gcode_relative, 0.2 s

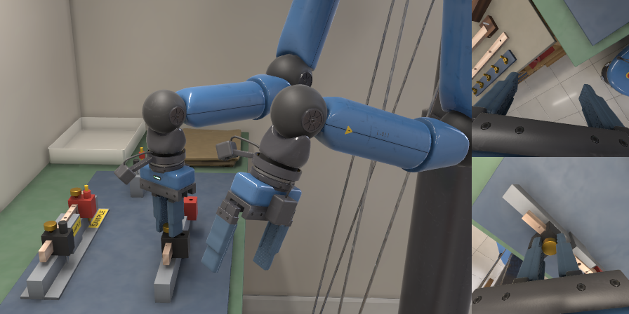R 486 20 114, 0 0 -100, 65 -76 0, 22. L 411 274 189, 37 7 -93, -82 -45 -36, 94. Base. Camera 562 908 597, -21 -91 -36, -98 22 0

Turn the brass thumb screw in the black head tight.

T1 G91 G1 X0.0 Y0.0 Z0.0 A0.0 B0.0 C0.0 S37.1
